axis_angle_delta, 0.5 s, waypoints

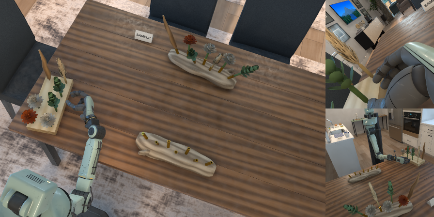R 434 556 75, -45 86 -24, 89 46 0, 30, tips 20 32 148, 30 81 150, 8 80 149, -13 48 80. Camera 146 -364 1746, 35 31 -89, 78 -62 9

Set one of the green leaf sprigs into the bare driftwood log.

position: -2.7 5.6 -0.1; rotation: 0.34 -0.55 -0.76 0.6; gripper: 3.0; thumb: 0.0 0.1 0.0; index: 0.0 0.0 0.0; middle: 0.0 0.0 0.0; ring: 0.0 0.1 0.0
